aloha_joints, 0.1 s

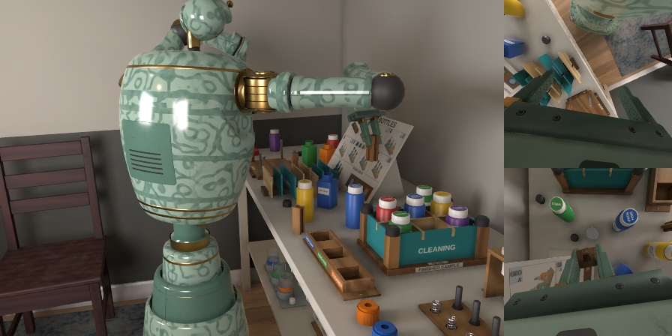R joints 98 80 -87 120 154 -160 50, 350 -476 1031, -23 -35 -91, -85 53 1, 25. L joints 131 10 -93 121 147 -90 133, 282 -32 1118, 0 0 -100, 0 100 0, 110. Torso joints 327. Base. Camera -938 -885 1325, 80 53 -27, 54 -84 -4
[2.292, 0.176, -1.621, 2.112, 2.565, -1.577, 2.323, 1.00, 1.716, 1.404, -1.519, 2.093, 2.680, -2.790, 0.872, 0.23, 0.327, 0.000, 0.000, 0.000]

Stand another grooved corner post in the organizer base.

[2.290, 0.179, -1.622, 2.112, 2.564, -1.578, 2.321, 1.00, 1.718, 1.400, -1.522, 2.090, 2.682, -2.793, 0.875, 0.00, 0.327, 0.017, 0.013, 0.019]
